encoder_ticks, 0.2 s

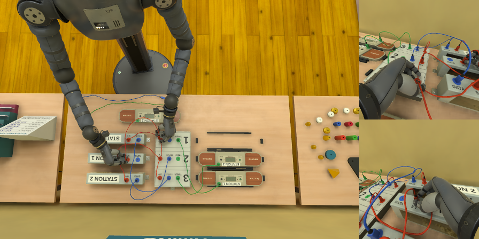R joints 21 13 -24 71 44 -26 23, 650 -85 106, 25 66 -71, 97 -16 19, 0, tips 17 38 124, 16 57 127, 7 45 62, -10 43 55, -22 42 50. L joints 5 17 -24 89 14 -29 60, 560 100 71, 29 -64 -71, -93 -35 -6, 14, tips 15 -27 124, 15 -67 125, 6 -43 74, -10 -40 66, -21 -39 59. Torso joints 806. Base. Camera 663 196 1261, -15 3 -99, 16 99 0
2288,2198,1779,2861,2543,1751,2307,0,17,38,124,16,57,127,7,45,62,-10,43,55,-22,42,50,2106,2238,1771,3056,2205,1723,2730,14,15,-27,124,15,-67,125,6,-43,74,-10,-40,66,-21,-39,59,806,0,0,2048

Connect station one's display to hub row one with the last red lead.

2286,2198,1779,2863,2543,1749,2307,0,19,67,111,22,23,110,7,45,62,-10,44,55,-21,42,51,2104,2240,1771,3055,2207,1726,2730,14,15,-27,124,15,-67,125,6,-43,74,-10,-41,65,-22,-39,59,806,0,0,2048
